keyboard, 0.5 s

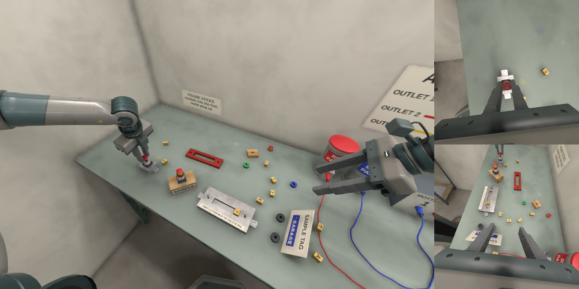R 285 385 258, -50 82 28, 49 0 87, 69. L -310 516 460, -16 97 19, 47 -10 88, 23. Base. Head 8 44. Camera 1436, 0 70 72, 100 0 0

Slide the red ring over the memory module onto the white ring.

L> d2 f6 k1 j2 x23
